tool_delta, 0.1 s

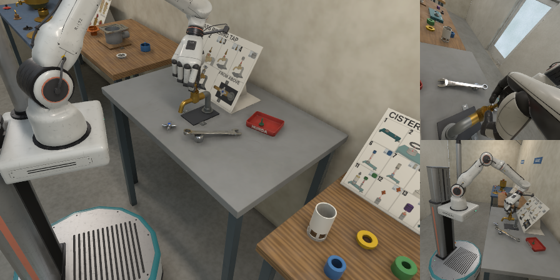R -41 590 1063, -1 100 -3, -21 -3 -98, 10, tips 24 44 155, 25 89 157, 9 62 105, -14 57 93, -30 56 84. Base. Camera 1570, 2 62 78, 100 -4 0

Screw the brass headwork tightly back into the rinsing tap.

R501501498499503444498t500500500i500496499m499500500r500500501l500500499 B500500500
